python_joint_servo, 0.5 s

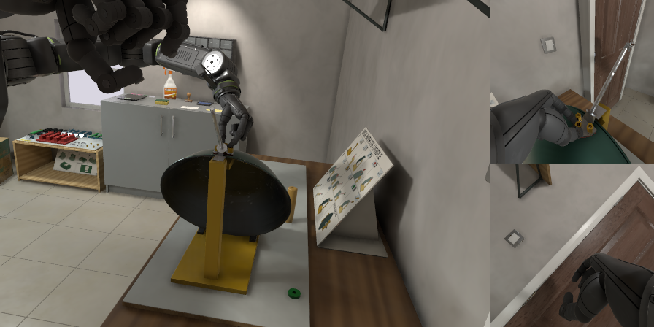R joints 84 63 -56 113 42 -65 50, 603 -278 509, 64 0 -77, 77 0 64, 11, tips 14 23 91, 14 56 92, 5 36 62, -8 34 55, -17 33 50. L joints 105 60 -108 90 126 -45 6, 569 217 315, -19 -49 -85, -94 35 1, 1, tips 13 -29 105, 13 -49 105, 5 -37 58, -9 -35 51, -18 -34 47. Torso joints 784. Base. Camera 701 -531 538, -11 94 -33, 99 15 8
right.servo_j([1.470, 1.102, -0.971, 1.976, 0.731, -1.131, 0.875])
right.gripper.move(0.011)
right.move_thumb(0.014, 0.023, 0.091)
right.move_index(0.014, 0.056, 0.092)
right.move_middle(0.005, 0.036, 0.062)
right.move_ring(-0.008, 0.034, 0.055)
right.move_little(-0.017, 0.033, 0.050)
left.servo_j([1.834, 1.048, -1.886, 1.577, 2.193, -0.783, 0.109])
left.gripper.move(0.001)
left.move_thumb(0.013, -0.029, 0.105)
left.move_index(0.013, -0.049, 0.105)
left.move_middle(0.005, -0.037, 0.058)
left.move_ring(-0.009, -0.035, 0.051)
left.move_little(-0.018, -0.034, 0.047)
torso.move(0.784)
base.move(0.000, 0.000, 0.000)

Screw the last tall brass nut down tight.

right.servo_j([1.470, 1.104, -0.971, 1.978, 0.732, -1.131, 0.876])
right.move_index(0.015, 0.055, 0.092)
right.move_little(-0.018, 0.033, 0.050)
left.servo_j([1.814, 1.045, -1.862, 1.558, 2.229, -0.810, 0.042])
left.gripper.move(0.000)
left.move_thumb(0.014, -0.033, 0.103)
left.move_index(0.014, -0.045, 0.105)
left.move_middle(0.005, -0.037, 0.059)
